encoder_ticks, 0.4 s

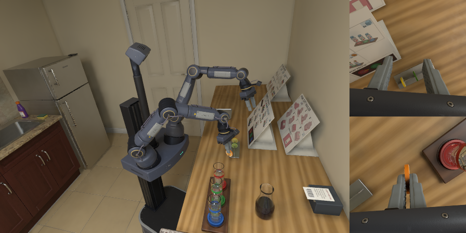R joints -39 54 1 72 -29 62 65, 514 101 191, 21 -4 -98, -20 -98 -1, 5. L joints 19 19 11 69 -17 70 -20, 550 380 352, 34 -6 -94, -18 -98 0, 44. Torso joints 569. Base. Camera 908 -803 991, -57 67 -48, 80 59 -13
1602,2661,2056,2869,1720,2752,2782,5,2265,2262,2177,2839,1857,2843,1821,44,569,0,0,2048

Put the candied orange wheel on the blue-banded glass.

1656,2565,2022,2891,1733,2817,2845,0,2284,2264,2206,2838,1844,2846,1828,44,569,0,0,2048
